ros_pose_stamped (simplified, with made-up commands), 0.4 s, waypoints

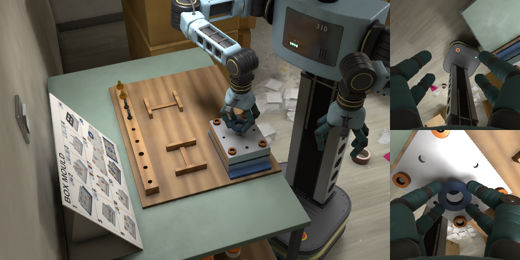R 418 -34 132, 0 -1 -100, 26 -97 1, 31, tips 19 -24 130, 19 23 131, -19 23 131, -19 -23 130. L 420 280 246, -1 0 -100, 39 -92 0, 61, tips 19 39 131, 19 -39 131, -19 -38 131, -19 38 131. Base. Camera 1219 568 1037, -52 -51 -68, -68 73 -4
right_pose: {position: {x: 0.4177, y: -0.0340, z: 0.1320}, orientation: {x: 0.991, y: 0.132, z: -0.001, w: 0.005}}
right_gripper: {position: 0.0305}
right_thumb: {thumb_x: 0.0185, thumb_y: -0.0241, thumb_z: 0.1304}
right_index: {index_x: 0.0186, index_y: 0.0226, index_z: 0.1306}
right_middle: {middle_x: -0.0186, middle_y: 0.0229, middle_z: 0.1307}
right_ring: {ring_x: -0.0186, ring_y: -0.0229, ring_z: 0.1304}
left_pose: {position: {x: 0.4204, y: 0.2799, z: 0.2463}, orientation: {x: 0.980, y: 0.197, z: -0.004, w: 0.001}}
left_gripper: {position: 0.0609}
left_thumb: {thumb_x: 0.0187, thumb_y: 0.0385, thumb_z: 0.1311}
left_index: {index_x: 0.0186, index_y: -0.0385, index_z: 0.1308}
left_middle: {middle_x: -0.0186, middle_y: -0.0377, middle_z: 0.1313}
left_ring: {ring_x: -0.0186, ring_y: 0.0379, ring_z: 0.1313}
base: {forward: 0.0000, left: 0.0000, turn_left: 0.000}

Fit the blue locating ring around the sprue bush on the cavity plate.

right_pose: {position: {x: 0.4191, y: -0.0299, z: 0.1230}, orientation: {x: 0.991, y: 0.132, z: 0.002, w: 0.001}}
right_gripper: {position: 0.0157}
right_thumb: {thumb_x: 0.0183, thumb_y: -0.0214, thumb_z: 0.1297}
right_index: {index_x: 0.0186, index_y: 0.0181, index_z: 0.1294}
right_middle: {middle_x: -0.0186, middle_y: 0.0182, middle_z: 0.1297}
right_ring: {ring_x: -0.0186, ring_y: -0.0191, ring_z: 0.1293}
left_pose: {position: {x: 0.4204, y: 0.2793, z: 0.2465}, orientation: {x: 0.980, y: 0.197, z: -0.004, w: 0.000}}
left_gripper: {position: 0.0613}
left_ring: {ring_x: -0.0186, ring_y: 0.0380, ring_z: 0.1313}
base: {forward: 0.0001, left: -0.0001, turn_left: 0.000}
